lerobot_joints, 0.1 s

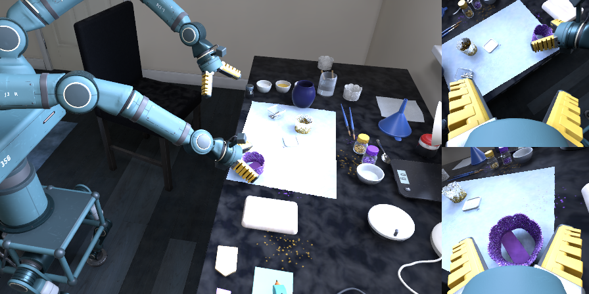R joints -25 98 -37 40 154 10 54, 833 100 37, 81 29 -50, 26 -96 -13, 87. L joints 36 47 31 87 145 -19 137, 706 285 183, 57 -28 -77, -65 -73 -22, 87. Torso joints 93. Camera 867 -734 758, -13 77 -62, 98 17 2
{"right_j1.pos": -25.1, "right_j2.pos": 98.0, "right_j3.pos": -36.9, "right_j4.pos": 40.0, "right_j5.pos": 153.9, "right_j6.pos": 9.6, "right_j7.pos": 54.0, "right_grip.pos": 100, "left_j1.pos": 36.0, "left_j2.pos": 47.1, "left_j3.pos": 30.8, "left_j4.pos": 87.5, "left_j5.pos": 145.1, "left_j6.pos": -18.5, "left_j7.pos": 137.3, "left_grip.pos": 100, "t1.pos": 93.2}

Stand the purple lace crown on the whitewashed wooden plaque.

{"right_j1.pos": -23.6, "right_j2.pos": 98.8, "right_j3.pos": -34.9, "right_j4.pos": 36.8, "right_j5.pos": 151.5, "right_j6.pos": 8.0, "right_j7.pos": 54.1, "right_grip.pos": 100, "left_j1.pos": 36.0, "left_j2.pos": 47.1, "left_j3.pos": 30.9, "left_j4.pos": 87.4, "left_j5.pos": 145.1, "left_j6.pos": -18.6, "left_j7.pos": 137.2, "left_grip.pos": 100, "t1.pos": 93.3}
